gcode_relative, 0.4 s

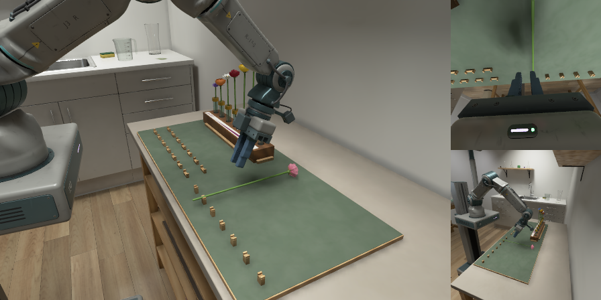R 552 -53 914, -43 -5 -90, 12 -99 0, 17. Base. Camera 312 -679 1273, 28 85 -44, 95 -32 -2

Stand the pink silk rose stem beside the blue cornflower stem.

G91 G1 X-8.5 Y-16.8 Z-20.7 A-1.1 B6.7 C-0.2 S17.1
